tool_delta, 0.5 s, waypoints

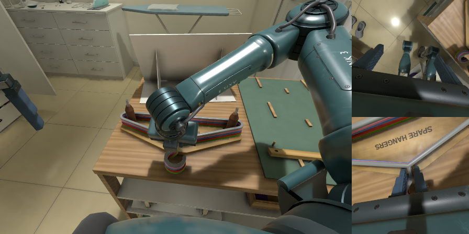R 2 374 290, 8 93 37, 98 -1 -18, 16. L -294 193 171, 0 100 0, 91 0 41, 110. Base. Head -24 43. Camera 432, 0 68 73, 100 0 0

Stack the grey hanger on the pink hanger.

R509500482500500497506 L500500500 B500500500 E501500
